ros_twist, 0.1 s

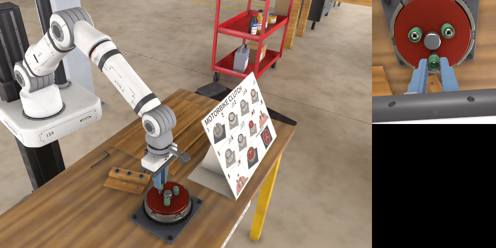R 704 52 116, -1 0 -100, 19 -98 0, 18. Base. Camera 1215 -395 803, -56 60 -57, 72 69 3

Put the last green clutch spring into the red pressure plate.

twist: {linear: {x: -0.001, y: -0.003, z: -0.018}, angular: {x: 0.00, y: 0.00, z: 0.00}}
gripper: {position: 0.012}
cmd_vel: {linear: {x: 0.000, y: 0.000}, angular: {z: 0.00}}
